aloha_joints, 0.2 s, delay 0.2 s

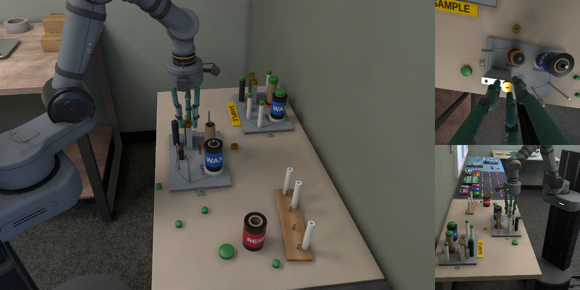R joints -16 27 18 116 -14 54 137, 520 -14 121, 0 0 -100, 30 -95 0, 33. Torso joints 711. Base. Camera 11 -723 718, 52 58 -62, 75 -66 0
[-0.285, 0.474, 0.309, 2.019, -0.246, 0.946, 2.396, 0.26, 0.711, 0.000, 0.000, 0.000]

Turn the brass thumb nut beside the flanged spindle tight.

[-0.165, 0.297, 0.290, 2.049, -0.245, 0.935, 1.605, 0.26, 0.711, 0.000, 0.000, 0.000]
